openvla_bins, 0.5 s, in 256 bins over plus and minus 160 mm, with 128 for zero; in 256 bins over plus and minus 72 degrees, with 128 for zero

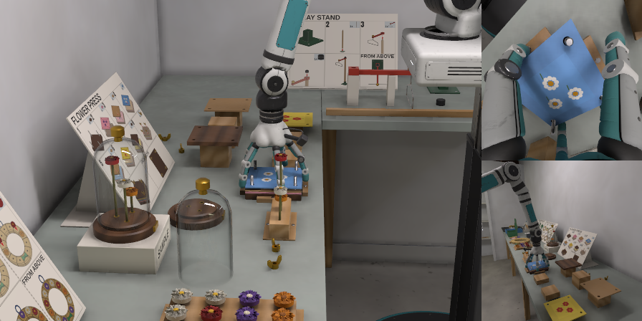R 78 39 1853, 1 94 35, -100 -2 9, 154, tips 0 -87 147, 98 -32 141, 49 68 148, -49 68 148, -95 -30 143. Base. Camera 730, -1 -94 -35

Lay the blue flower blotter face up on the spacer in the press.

119 70 126 128 128 128 255 128 126 129 133 126 125 130 131 127 126 131 127 122 126 123 128 128 128
